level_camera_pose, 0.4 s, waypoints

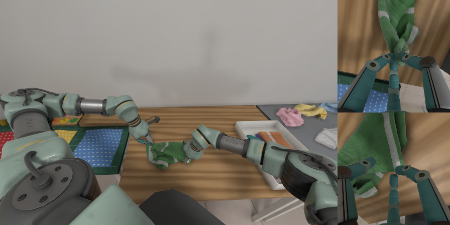R 104 607 371, -12 97 23, 35 26 -90, 30, tips 0 -46 147, 10 6 147, -10 6 147. L -103 517 399, 27 96 6, 70 -15 -70, 2, tips 0 17 147, 5 0 148, -4 -2 149. Base. Head 37 39. Camera 1440, 0 63 77, 100 0 0
R526652343488597523535526410030t500500500i500500500m500500500 L474629350527596506570485430002t500500500i500500500m500500500 B500500500 E500500

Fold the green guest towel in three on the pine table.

R526654343i500501500 L474629350527596506570485430019t500482491i473513479m527515479
